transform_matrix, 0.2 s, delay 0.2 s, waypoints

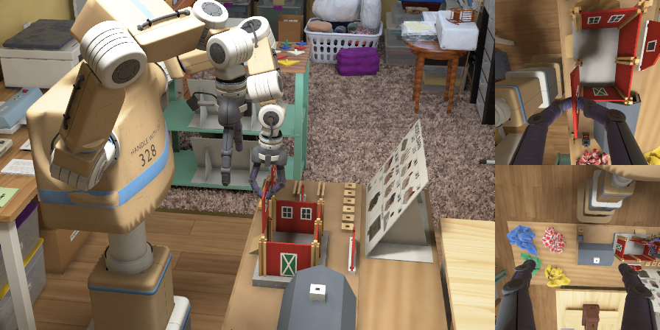R 336 -235 535, 0 0 -100, 0 100 0, 126, tips 0 -74 146, 0 74 147. L 355 125 254, -7 0 -100, 100 1 -7, 0, tips 0 5 145, 0 -10 146. Base. Camera 574 -1473 1181, -15 87 -46, 99 16 -1
right matrix: -1.000 0.001 0.000 0.336 0.001 1.000 0.001 -0.235 0.000 0.001 -1.000 0.535; gripper: 0.126; thumb: 0.000 -0.074 0.146; index: 0.000 0.074 0.147
left matrix: -0.006 0.998 -0.068 0.355 1.000 0.006 0.001 0.125 0.001 -0.068 -0.998 0.254; gripper: 0.000; thumb: 0.000 0.005 0.145; index: 0.000 -0.010 0.146
base: 0.000 0.000 0.000

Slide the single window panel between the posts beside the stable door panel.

right matrix: -1.000 0.001 0.000 0.336 0.001 1.000 0.001 -0.236 0.000 0.001 -1.000 0.535
left matrix: -0.006 0.998 -0.065 0.355 1.000 0.006 -0.005 0.125 -0.004 -0.065 -0.998 0.244; gripper: 0.001; thumb: 0.000 -0.014 0.134; index: 0.000 0.021 0.126
base: 0.000 0.000 0.001
